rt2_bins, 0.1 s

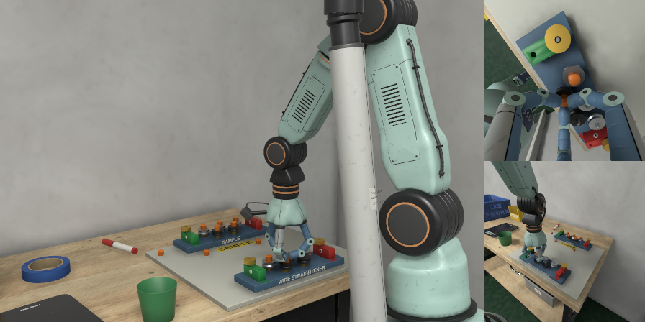R 280 64 57, 0 0 -100, 53 -85 0, 11, tips 0 -13 130, 12 7 131, -12 6 131. Base. Camera -599 803 509, 80 -57 -19, -58 -81 -2

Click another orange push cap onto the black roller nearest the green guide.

0 128 128 130 128 128 128 255 128 129 128 127 128 127 129 128 127 128 128 128
